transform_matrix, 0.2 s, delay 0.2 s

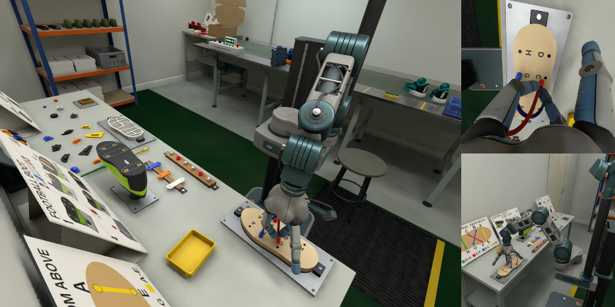R 537 195 71, 0 0 -100, 71 -70 0, 3, tips 0 -9 159, 107 0 151, 0 13 159, -107 0 150. Base. Camera 982 288 609, -70 -43 -57, -56 82 7
matrix: 0.703 0.711 0.002 0.537 0.711 -0.703 0.000 0.195 0.002 0.002 -1.000 0.071; gripper: 0.003; thumb: 0.000 -0.009 0.159; index: 0.107 0.000 0.151; middle: 0.000 0.013 0.159; ring: -0.107 0.000 0.150
base: 0.000 0.000 0.000

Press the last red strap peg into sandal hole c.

matrix: 0.709 0.705 0.002 0.543 0.705 -0.709 0.000 0.197 0.001 0.001 -1.000 0.070; gripper: 0.000; thumb: 0.000 0.000 0.154; middle: 0.000 0.000 0.153
